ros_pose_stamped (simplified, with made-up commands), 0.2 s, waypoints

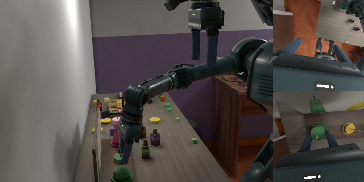R 602 54 94, 25 5 -97, 17 -99 0, 48. L 395 223 435, 0 0 -100, 0 -100 0, 110. Base. Camera 612 898 554, -7 -96 -27, -100 9 -4
right_pose: {position: {x: 0.6016, y: 0.0543, z: 0.0941}, orientation: {x: -0.988, y: -0.085, z: -0.129, w: 0.013}}
right_gripper: {position: 0.0477}
left_pose: {position: {x: 0.3946, y: 0.2225, z: 0.4346}, orientation: {x: 1.000, y: 0.000, z: 0.000, w: 0.000}}
left_gripper: {position: 0.1100}
base: {forward: 0.0000, left: 0.0000, turn_left: 0.000}

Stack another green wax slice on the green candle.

right_pose: {position: {x: 0.6016, y: 0.0543, z: 0.0701}, orientation: {x: -0.988, y: -0.085, z: -0.130, w: 0.013}}
right_gripper: {position: 0.0459}
left_pose: {position: {x: 0.3943, y: 0.2223, z: 0.4346}, orientation: {x: 1.000, y: 0.000, z: 0.000, w: 0.000}}
base: {forward: -0.0001, left: -0.0001, turn_left: 0.000}
